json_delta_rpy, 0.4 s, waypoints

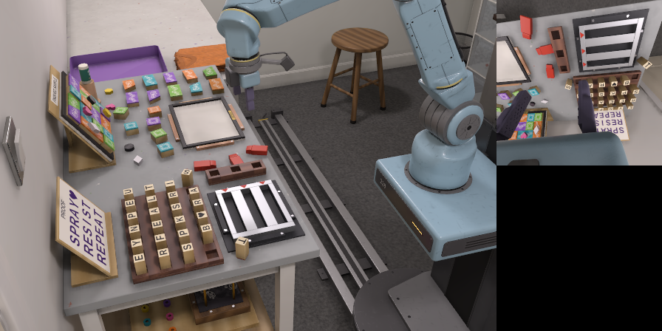R 540 -63 228, -6 -1 -100, -14 99 0, 72. Base. Camera 779 939 794, -18 -79 -58, -97 25 -3

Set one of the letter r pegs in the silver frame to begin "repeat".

{"arm": {"position": {"x": 93.9, "y": 47.1, "z": -52.3}, "rotation": {"roll": -0.3, "pitch": 3.9, "yaw": 9.6}}, "base": {"forward": 0.1, "left": -0.1, "turn_left": 0.0}}
